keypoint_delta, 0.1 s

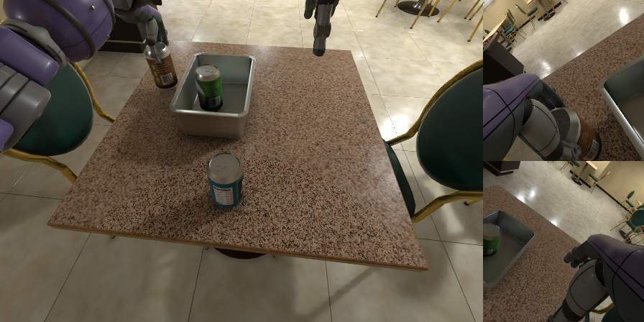R 109 142 349, 0 100 0, 11 0 99, 96, tips 15 -12 123, 21 106 124, 4 106 125, -13 107 122. L -219 305 589, 0 100 0, -3 0 -100, 52, tips 17 -14 125, 21 -79 126, 3 -83 126, -13 -78 122. Camera 427, 0 80 59, 100 0 0

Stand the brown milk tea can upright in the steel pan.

R500500500 L514446499499499514500499484t500468492i499518497m501514498r501506499
